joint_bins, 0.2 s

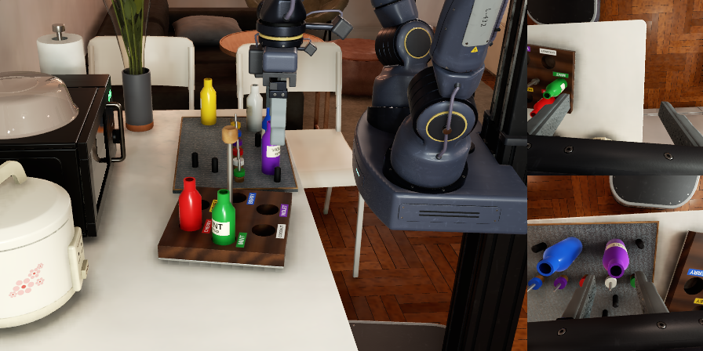R joints -19 23 -15 123 -23 39 14, 365 -190 922, 0 0 -100, -17 99 0, 47. L joints 0 -2 -16 99 -20 78 -12, 349 383 1110, 0 0 -100, 0 100 0, 110. Torso joints 529. Base. Camera 348 1308 1474, 2 -90 -44, -100 -3 2

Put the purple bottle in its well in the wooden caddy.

130 139 126 131 126 115 130 110 128 128 128 128 128 128 128 255 128 128 128 128
